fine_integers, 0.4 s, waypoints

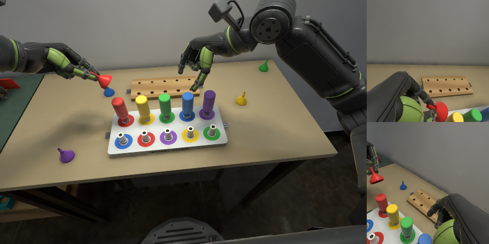R 465 -57 185, -17 45 -88, 93 36 0, 40, tips 15 9 124, 15 84 125, 6 43 74, -10 41 65, -22 39 60. L 483 183 201, -5 -73 -68, -98 -9 18, 0, tips 15 -35 124, 16 -54 126, 6 -44 70, -10 -40 62, -21 -40 57. Base. Camera 96 -7 484, 60 -6 -80, -10 -99 0
46530,-5730,18472,-15305,-22299,-3898,3974,1529,878,12434,1504,8386,12521,621,4318,7419,-1005,4072,6506,-2153,3913,5955,48343,18266,20080,18430,-15537,6106,0,1540,-3502,12427,1621,-5431,12564,620,-4387,7025,-1012,-4042,6244,-2147,-3990,5658,0,0,0

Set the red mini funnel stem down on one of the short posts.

46062,-5618,20492,-15073,-17639,-6397,3977,1525,890,12436,1505,8406,12522,622,4320,7434,-1004,4044,6635,-2123,3919,5963,46612,8761,22308,15910,-12037,8365,26,1644,-3887,12326,1622,-5123,12468,620,-4320,6966,-1021,-4091,6165,-2075,-3954,5686,-8,19,-1
